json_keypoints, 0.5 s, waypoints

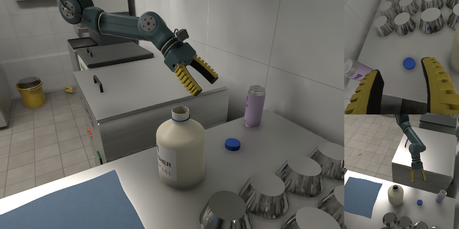R 379 248 178, 68 39 -63, 39 -91 -14, 62. Base. Camera 903 -94 439, -79 36 -49, 43 90 -3
{"arm": {"points": [297.5, 202.0, 253.4, 362.4, 285.8, 183.6, 394.8, 210.8, 172.5]}, "base": [0.0, 0.0, 0.000]}

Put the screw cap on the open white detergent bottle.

{"arm": {"points": [302.8, 206.5, 157.8, 368.3, 289.5, 87.8, 400.5, 215.0, 77.5]}, "base": [0.0, -0.1, 0.000]}
